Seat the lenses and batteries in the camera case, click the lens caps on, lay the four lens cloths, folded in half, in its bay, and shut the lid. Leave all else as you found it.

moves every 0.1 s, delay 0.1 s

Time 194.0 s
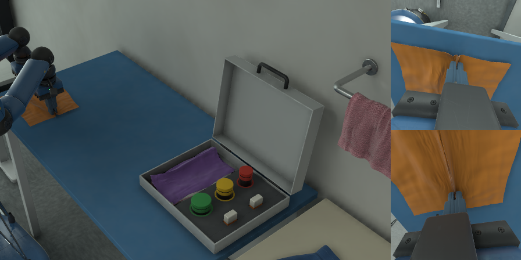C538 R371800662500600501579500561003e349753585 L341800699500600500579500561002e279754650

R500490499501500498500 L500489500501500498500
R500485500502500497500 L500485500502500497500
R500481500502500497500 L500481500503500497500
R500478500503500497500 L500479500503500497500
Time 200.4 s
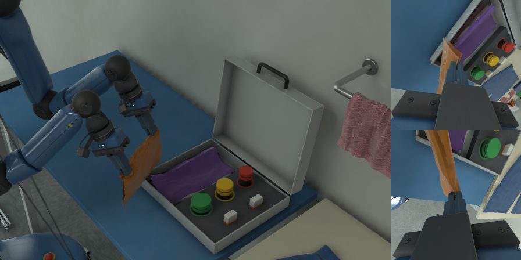C538 R454759534540591487586458470003e368750520 L469759579539591486586458470002e384753608

hold
hold
hold
R502498501500501500500 L504498500500501499500
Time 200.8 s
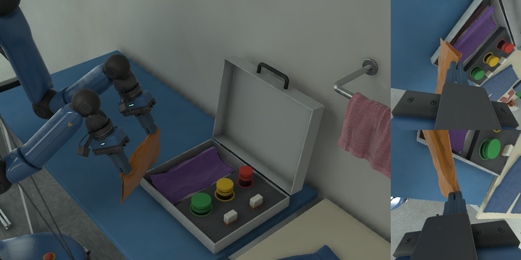C538 R454759534540591487586458470003e368750520 L469759579540591486586458470002e384753608

R504496503499503499500 L508496501500503499500
R506495504499504498500 L512495503500504499500
R508494505499505498500 L516494503499505498500
R511492506499506498500 L520491502499506497500
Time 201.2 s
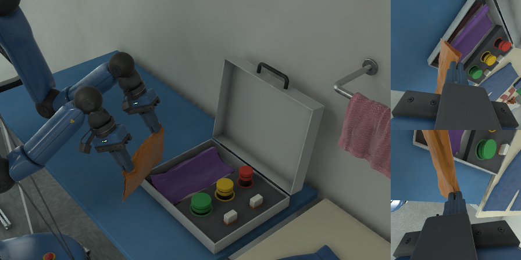C538 R456757536541590483583456466003e371749522 L474757579541590483583456466002e389751608

R513491506499508497500 L523491502499507497500
R514494506500508498500 L527493501499508498500
R516496506500507499500 L528497500500508499500
R518498505500507500500 L528499499500507500500
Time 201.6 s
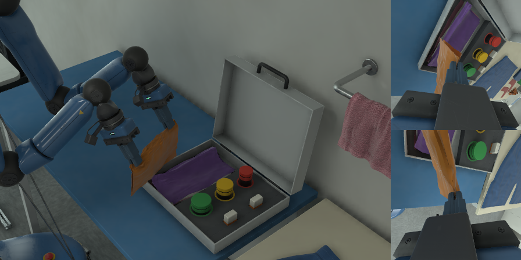C538 R463754538541589478577453457003e377746525 L486755580540589477577454457002e398748607

R518500504500508500500 L529500499500507500500
R518501504500508500500 L529500498500508500500
R518501504500507500500 L528500498500508500500
R518500504500507500500 L528500498500507499500
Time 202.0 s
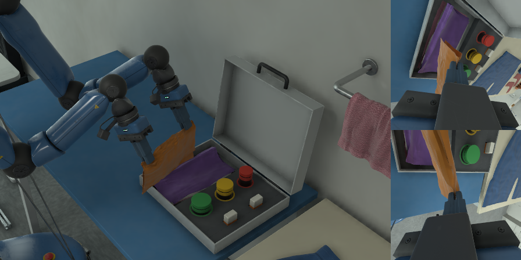C538 R471755540538589473572454448003e385741529 L499755579537589473572454448002e409743607

R518500505500508500500 L528500498500507499500
R518500505501508500500 L528499498500507500500
R518500505501507500500 L528500498501507500500
R518500505500507500500 L528500497501508500500
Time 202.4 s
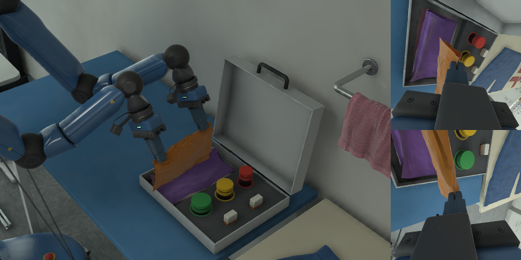C538 R480755542534589469566454440003e392735532 L511755577533589469566455440002e419735607

R518501505500507500500 L527500497500508500500
R519502505501507500500 L527501497500507500500
R518504504501507500500 L526504496500506499500
R516511499501506501500 L523510493501505500500
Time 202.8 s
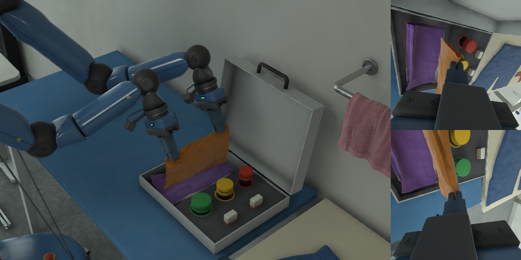C538 R488756544530589466559455433003e400728535 L524756576529589466559455433002e430725606

R513518494502504501500 L518517490502504501500
R510519493502502501500 L512519490502502501500
R506518494501501501500 L508518493502501500500
R503514496 L504514496501501500500
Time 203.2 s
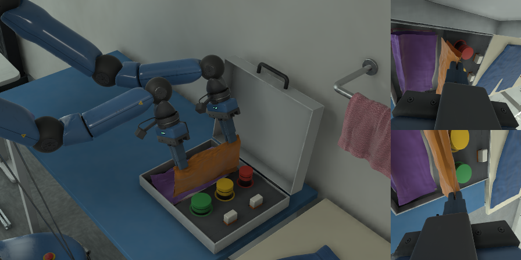C538 R493765542527590467557457429003e403725534 L530765572526591467557458429002e435718604

R500511499 L501510499
hold
L499501501
R500500500
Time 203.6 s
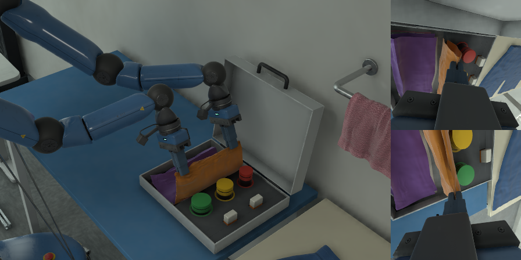C538 R493767542527590467557457429003e403725533 L530768571526591467557458429002e436718603

L500500500
hold
R499499500500501500500
hold
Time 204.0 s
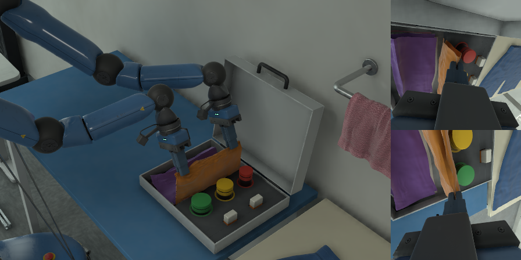C538 R493768542527590467556457429003e403725533 L530768571526591467557458429002e436718603

hold
hold
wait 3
R499501501 L499501502
R497503503 L497503504500500499500
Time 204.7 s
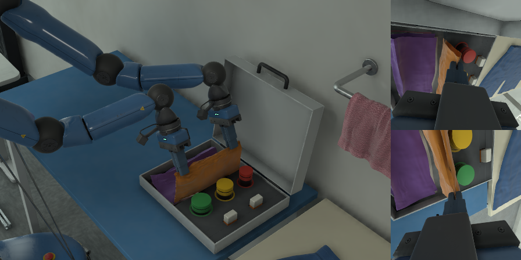C538 R493768542527590467556457429003e403725534 L530768572526591467557458429002e436718604

R495506505499500499500 L496505505499500499500
R494507507 L495506506498500499500
R492508509498500499500 L493508509498500498500
R491508510498500498500 L491509511498500498500
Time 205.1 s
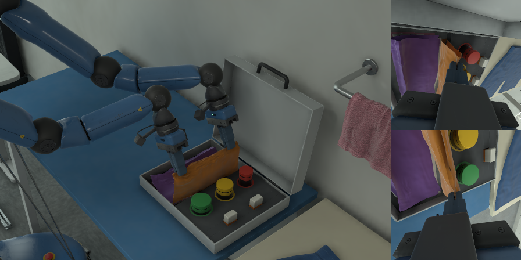C538 R491771545528589465556455430003e401727535 L528771574528589465556455430002e432723606

R490508511498500498500 L490508511498500498500
R490507511497500498500 L491507511498500498500
R490507511497501498500 L491507511498501498500
R491506511498500498500 L491506512498500498500
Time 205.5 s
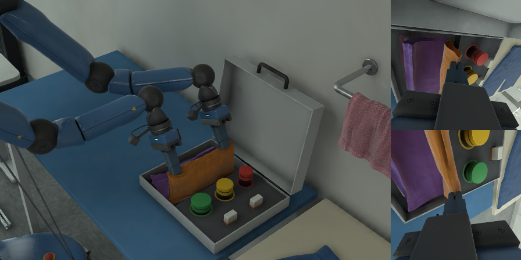C538 R486774550531587461554451432003e397730538 L524774579530587462554451432002e426729609

R491506511498500498500 L490507512498500498500
R490507511498500498500 L490507511497500498500
R490508511497500498500 L491507511497500498500
R491508511497500498500 L492508510498500497500
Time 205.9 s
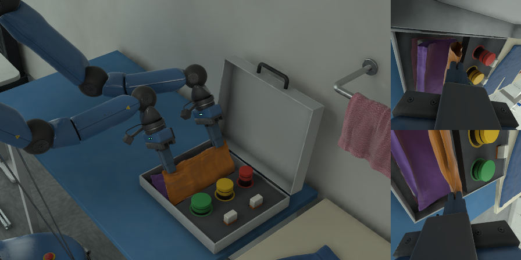C538 R483778555534585459553447434003e393732540 L519777585533585458553447434002e421735613

R491509510497501498500 L492510510498500497500
R492510509498501498500 L492510510497500498500
R493511508498500498500 L493510508497500498500
R493511508497500498500 L493511508497500498500
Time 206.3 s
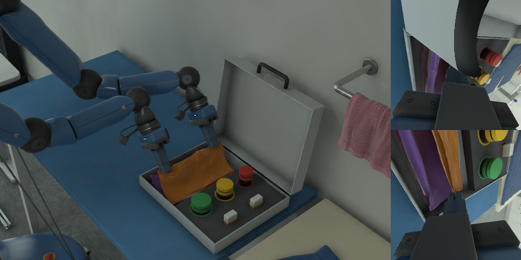C538 R479782559536582455551443436003e391732543 L516782589536582455551442436002e415739615

R493510507497500498500 L494510507498500498500
R495508505498500498500 L495508506498500498500
R496506504 L496506504
R497504503499500499500 L497505503499500499500
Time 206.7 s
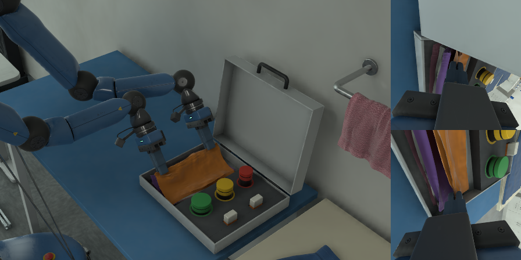C538 R477786562538579452549439438003e389733544 L514786592538579452549439438002e412741617

R498502501
hold
R500500500
hold
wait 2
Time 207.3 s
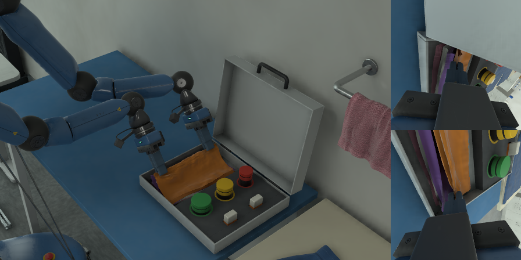C538 R476787562539579452549439438003e389733545 L514787592538579452549439438002e411742617

hold
hold
hold
R499500500500500500515 L500499500500500500516
hold
hold
R500499500 L500500500
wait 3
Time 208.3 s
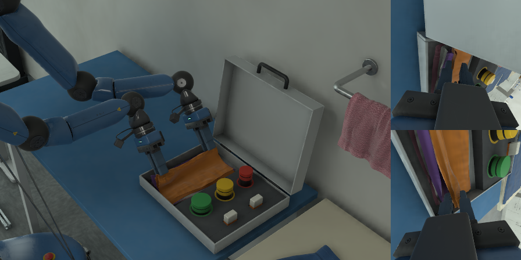C538 R476787562538579452549439438018e389733545 L514787592538579452549439438018e411741617

hold
hold
hold
R498496502 L498496502
R496493504 L496493504
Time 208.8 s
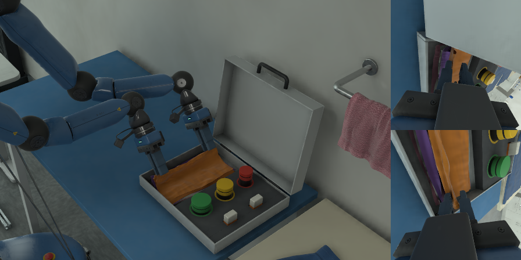C538 R476786563539579452549439438018e389733545 L513786592538579452549439438018e411742617

R494490506 L494489506
R493486508 L493486508
R491483509501499501500 L491484510501499501500
R490482508503499502500 L489482510503499502500
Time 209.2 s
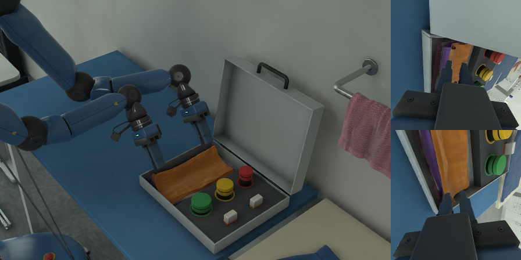C538 R473780566538579453550439438018e387734546 L510780596538579453550439438018e409743618

R490483506504499503500 L489483508504499503500
R490485505505499505500 L489485505505499505500
R490488503506499506500 L489487504506499506500
R492489502506499505500 L490488504507499506500
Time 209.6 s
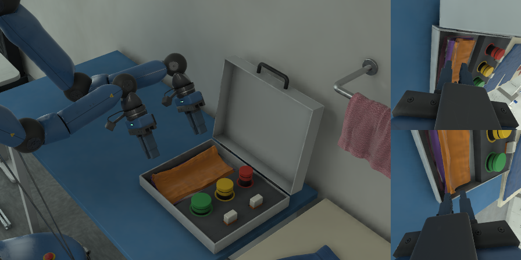C538 R469774569534585460554448434018e386735544 L505773599534585460555448435018e408743618

R493490502506499505500 L492490503506499505500
R494491501505500504500 L493492502505500504500
R495493501503500503500 L494494502503500503500
R496495501502499503500 L496495501502500502500
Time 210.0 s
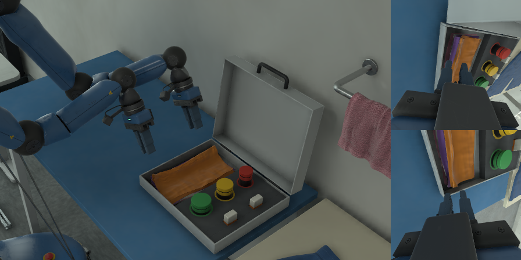C538 R466770569529590467558456431018e386735543 L502770600529590467558456431018e410742617

hold
R500499500501500500500 L499499500501500501500
R500500500
L500500500
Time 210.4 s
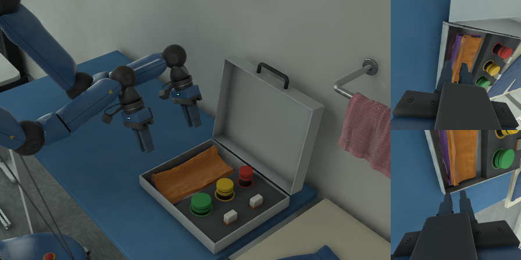C538 R466769569528591469559458431018e386735543 L502769600527591468559458431018e410742617

L500500500500500500510
R498500497 L500497500501501499500
R496500494 L501494500503503498500
R495500491 L501492499505506498500
